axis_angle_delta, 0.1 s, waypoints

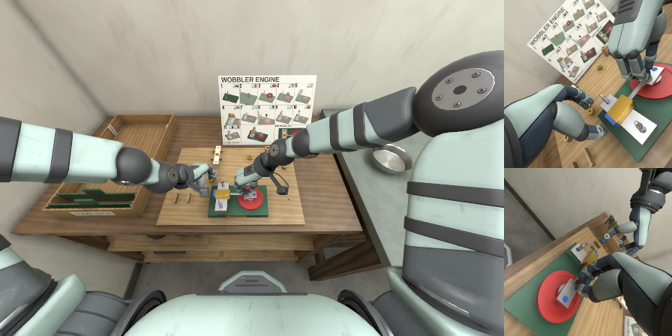R 408 19 103, 1 0 -100, -2 100 0, 7, tips 13 29 104, 20 49 105, 6 48 105, -8 36 47. L 419 141 123, -3 -15 -99, -98 18 0, 43, tips 13 -11 105, 20 -67 106, 5 -68 105, -8 -34 55. Base. Head 0 53. Camera 129 1 596, 60 0 -80, 0 -100 0

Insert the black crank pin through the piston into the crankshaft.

right position: -0.1 0.0 -0.3; rotation: 0.45 0.89 -0.08 0.1; gripper: 0.0; thumb: 0.1 0.8 -0.3; index: -0.1 -0.5 -0.2; middle: 0.0 -0.3 -0.1; ring: 0.0 -0.1 0.1
left position: 0.0 0.0 0.0; gripper: 4.4; thumb: 0.0 0.0 0.0; index: 0.0 0.0 0.0; middle: 0.0 0.0 0.0; ring: 0.0 0.0 0.0
base: 0.0 0.0 0.0
head: -0.3 0.0
